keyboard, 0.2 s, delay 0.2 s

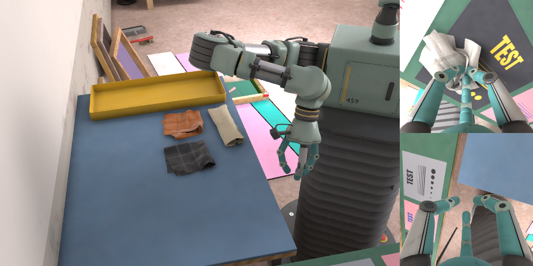R 217 764 781, -13 94 -32, 8 33 94, 30, tips 0 -23 146, 20 12 146, -20 12 147. L 907 919 593, 0 100 0, -11 0 -99, 3, tips 0 7 149, 10 -6 150, -10 -6 149. Base. Camera 961, -3 62 78, 100 5 0

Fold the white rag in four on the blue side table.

L> r8 w1 z15
